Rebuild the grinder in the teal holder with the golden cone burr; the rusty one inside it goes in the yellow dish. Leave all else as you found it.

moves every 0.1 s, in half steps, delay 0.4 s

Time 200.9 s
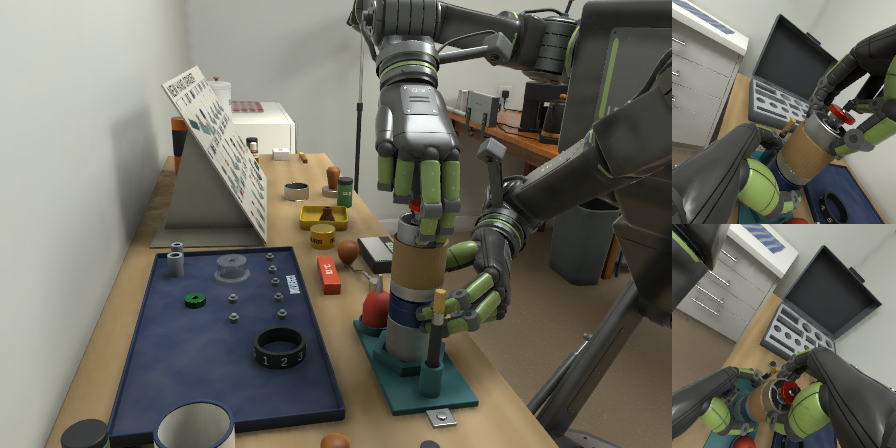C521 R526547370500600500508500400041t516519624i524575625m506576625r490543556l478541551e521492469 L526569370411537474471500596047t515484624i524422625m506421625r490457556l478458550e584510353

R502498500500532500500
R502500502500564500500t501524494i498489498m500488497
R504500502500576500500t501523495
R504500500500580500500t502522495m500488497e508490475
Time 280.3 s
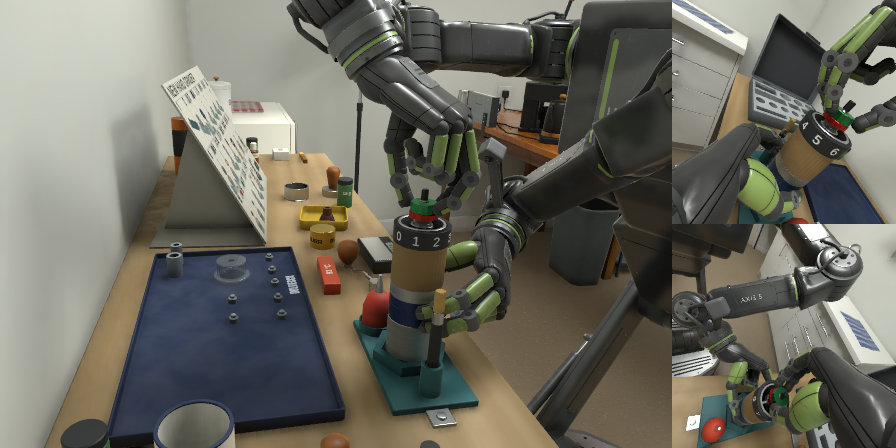C521 R526540370500600500591500460020t515529624i524562625m506565625r490540565l478539559e529504444 L526569370411537474472500596047t515484624i524422625m506422625r490457556l478458550e583510353

R500498504498596500500t501526490m500486494r500500497l500500498
R500498500498594500500t502529487i498488495m499484493r500501497l500500498e479480574
R502498498498592500500t503533485i497486494m499482491l500501498
R504498498498588500500t503534484i497485494m500481491r500501498l500501498
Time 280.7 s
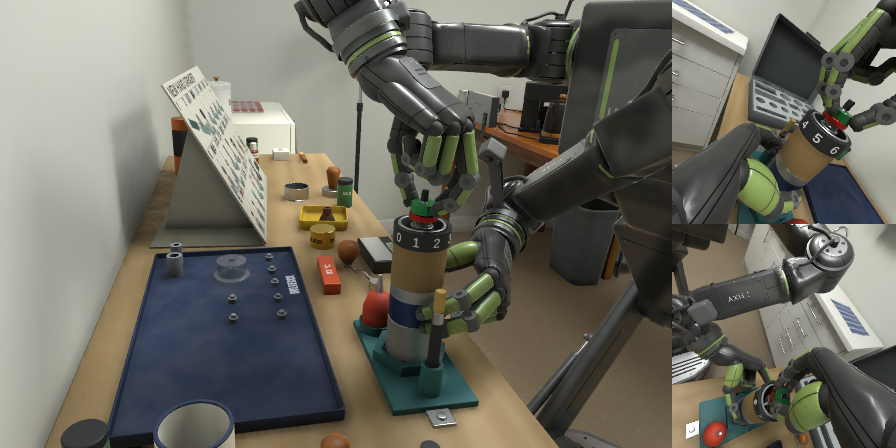C521 R526540370500600501575501434017t516531624i523560625m506565625r490540561l479539556e524505456 L526570370411537474472500596047t515484624i524422625m506422625r490457556l478458550e584510353

R504498498498588500500t502531486i498487495m501482492r500501498l500501498
R502498500500590500500t501524491i499491497m501486495l500501498e504474498
R500498500500594500500r500501499
R500498498498588500500m498485494r499501499l500501499
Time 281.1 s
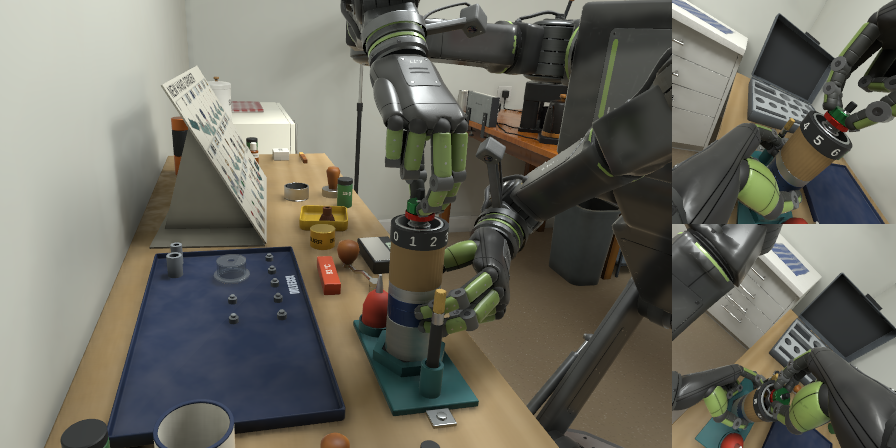C521 R526540370500600501516501401016t516531624i523560624m505564625r490541558l479540553e520499468 L526569370411537474472500596047t515484624i524422625m506422625r490457556l478458550e583510353

R500498498498566500500t502525490m498485493r499501499
R500496500498546500500t502524491
R500496502500536500500r500501500
R502496502500534500500
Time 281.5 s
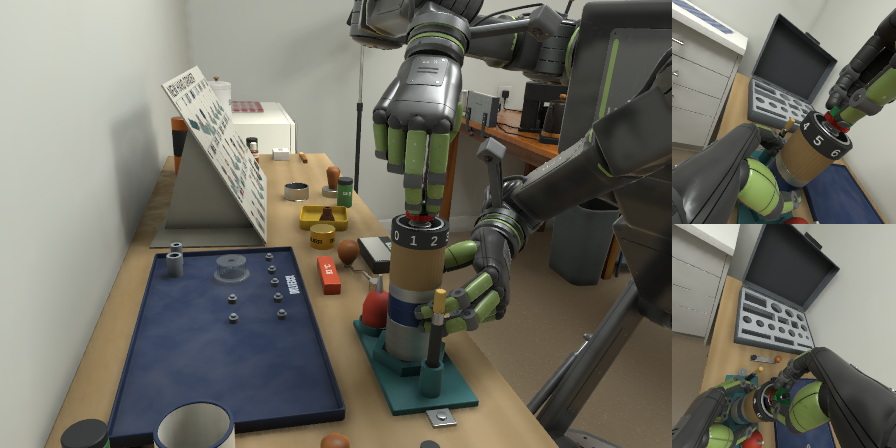C521 R526540370500600501452501412017t515531624i524560625m507565625r490542556l478541551e522493465 L526569370411537474472500596047t515484624i524422625m506422625r490457556l478458550e583510353

R502496500500534500500t502525491
R500496500500534500500t503529488i498489496m500483492
R500498500500534500500t505532485i498488495m500481491
R502498502500532500500t506534484i498488495m500480490
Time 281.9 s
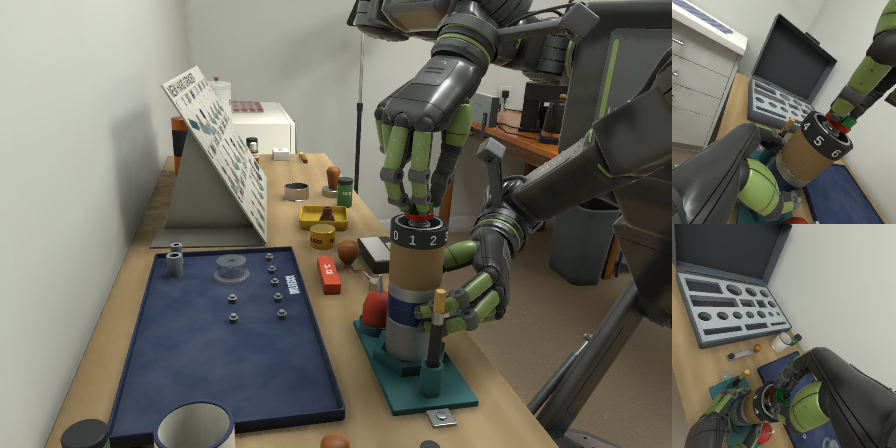C521 R526540370500600500425500434016t515531624i524560625m505565625r490543556l478542551e524491460 L526569370411537474472500596047t515484624i524422625m506422625r490457556l478458550e583510353

R502496502500532500500
R502496502500534500500m498479490e515490470 Lt504468492i497516497m499515497
R502498502500534502500t509534485
R502498502500534500500e519482470
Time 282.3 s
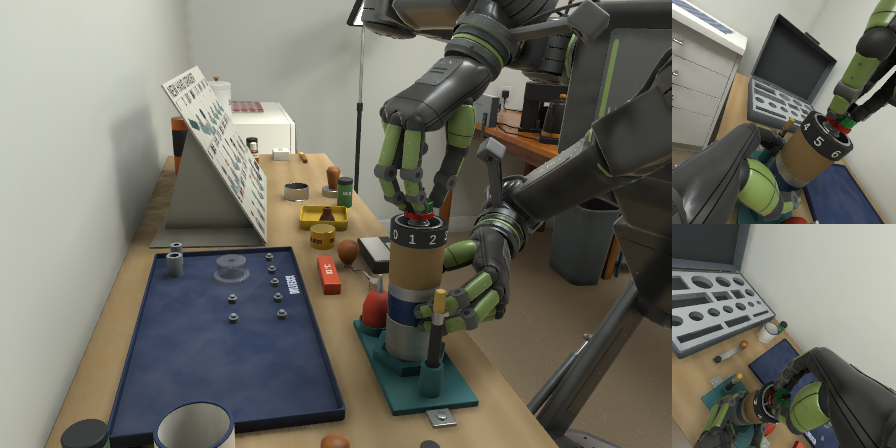C521 R526540369500600500411500454016t513531624i524558624m507566625r490543556l478542551e526491454 L526569370411537474472500596047t514484624i525422625m507422625r490457556l478458550e583510353

R500496502500534500500t511534484i497490496m496477489
R500496502500532500500
R500498502500522500500
R502498502500516500500t512534484
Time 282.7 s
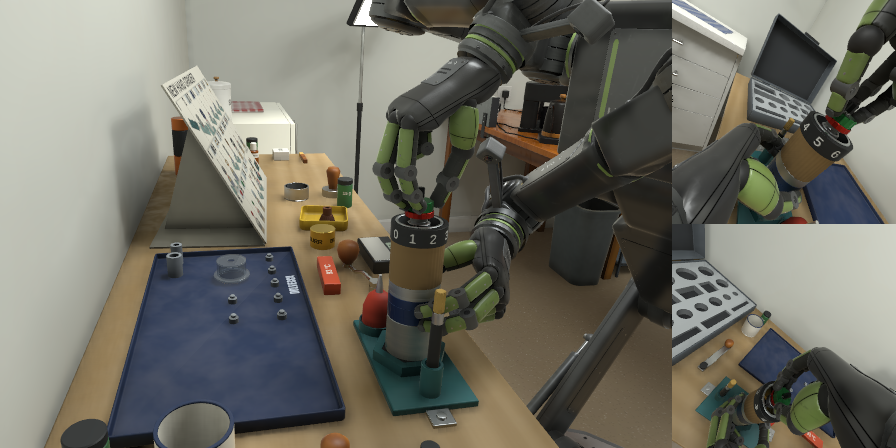C521 R526540369500600500403500477015t511532623i524557624m509566625r490543556l478542551e529488448 L526569370411537474472500596047t514484624i523422625m506421625r490457556l478458550e583510353

R502496504500512500500
R502498502500498500500t510535483i498490496m499475488 L502498502500500500500
Rt497522489i498488496m500485494
Rt497516492m500495499
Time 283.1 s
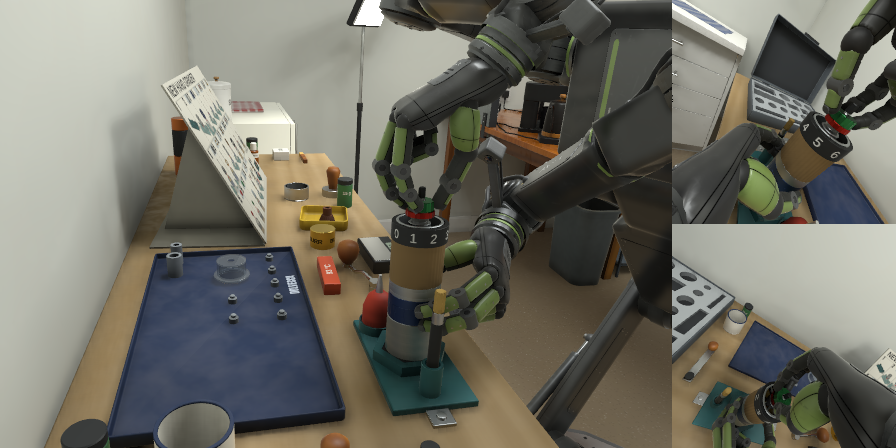C521 R526540369500600500400500496015t511532623i524557624m506566625r490543556l478542551e532488444 L526569370411537474472500596047t514484624i523422625m506422625r490457556l478458550e583510353

Ri497483493
Rt500513493i496485493m500497499
Rt496483507i499503501m501510506r500497508l501498507
R506500499m501512507r500498507
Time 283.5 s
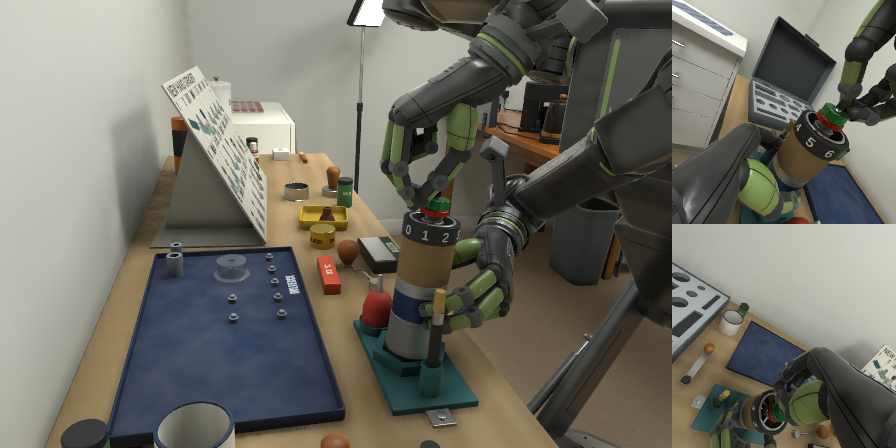C521 R526540369499600499400499498000t520551617i524557625m505549619r490543556l478542551e532488444 L527569370411537474472501596047t514484624i523422625m506422625r490457556l478458550e583510353

R504496500t497484506i501502501m502513507r500499505
R506492501t497485505m501504502r500500502
R506486501t498484504m500499499r500500502l500500502
R506482499t497484504m499497499r500500502
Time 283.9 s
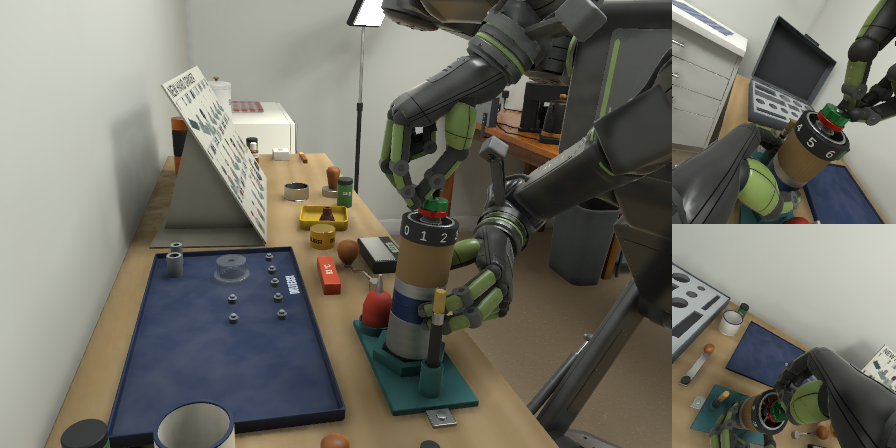C521 R525539369499600499400499498000t517548620i523559626m506557624r490541562l479540556e532487444 L527569370411537474472501596047t514484624i523422625m506422625r490457556l478458550e583510353

R504480500t498487503m500498499r500500502
R504476502t499497501l500499501
R504476504t500504499
R504484504t501506499
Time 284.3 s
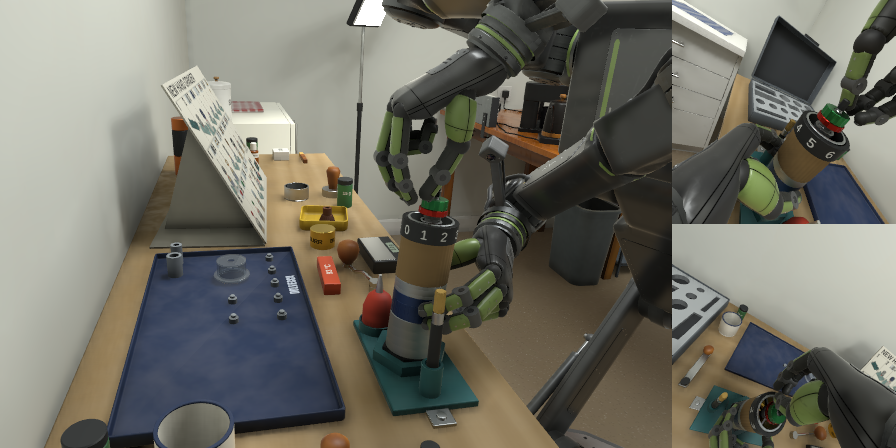C521 R525537369500600500400500498012t515533625i524559626m506560626r490541565l478540559e532486444 L526569370411537474472500596047t514484624i523422625m506421625r490457556l478458550e583510353

hold
hold
R498494504500498500500t500498500i500503500m500503500
R493488509500494500500t500486500i500514500m500515500
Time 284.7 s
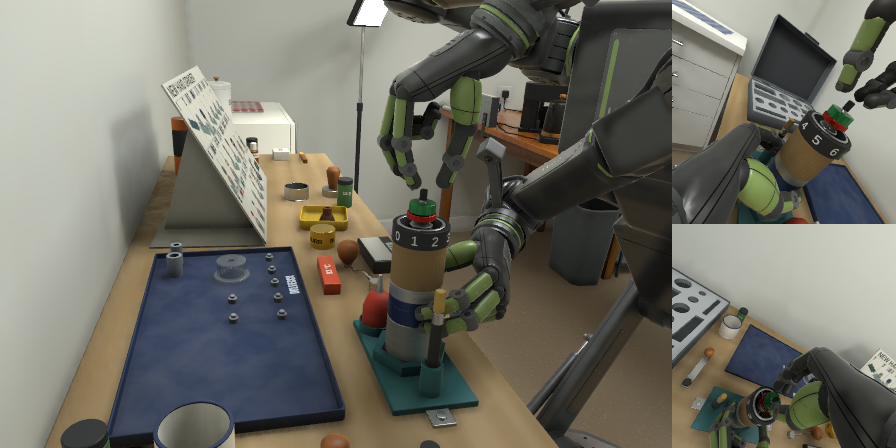C521 R526533369500600500400500497013t514531625i524559626m507559625r490541566l478539560e532484445 L526569370411537474472500596047t515484624i523422625m506421625r490457556l478458550e583510353

R478488522500484500500t500481500i500519500m500519500
R461494534500476500500
R446502547500466500500t500492499e464506580
R435510555500456500500e461512598
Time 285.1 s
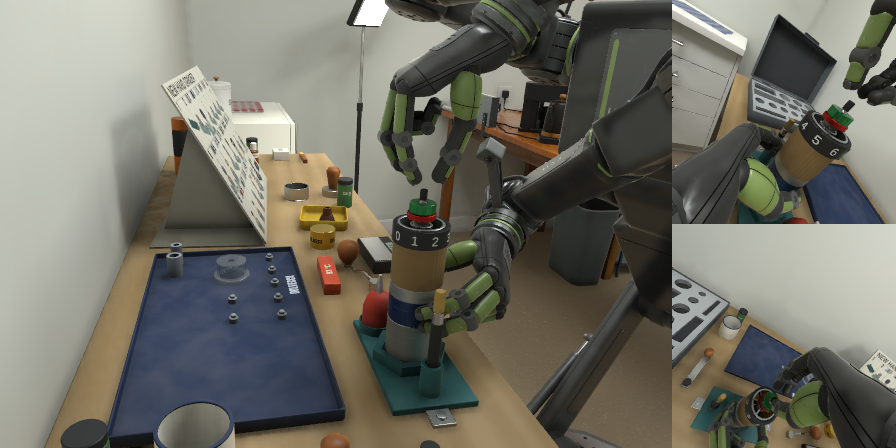C521 R525532369500600500400500496014t515532625i524561626m507561625r490541566l478539560e532484446 L526569370411537474472500596047t515484624i523422625m506421625r490457556l478458550e583510353

R428520561500452500500
R424534566500450500500
R424540566500450500500
R424540564500448500500
